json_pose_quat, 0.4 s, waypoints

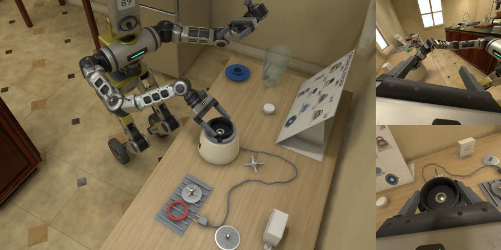R 709 -26 149, 85 19 -49, 23 -97 2, 91. L 463 259 294, 7 -99 -12, -92 -1 -39, 110. Base. Camera 1195 -595 1047, -49 41 -77, 65 76 -1
{"right": {"position": [0.709, -0.026, 0.149], "rotation": [0.050, -0.857, -0.107, -0.501], "gripper": 0.091}, "left": {"position": [0.463, 0.259, 0.294], "rotation": [0.347, 0.435, -0.611, 0.563], "gripper": 0.110}, "base": [0.000, 0.000, 0.000]}

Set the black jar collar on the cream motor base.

{"right": {"position": [0.690, 0.027, 0.147], "rotation": [0.024, -0.864, -0.047, -0.501], "gripper": 0.079}, "left": {"position": [0.463, 0.261, 0.293], "rotation": [0.347, 0.435, -0.610, 0.564]}}
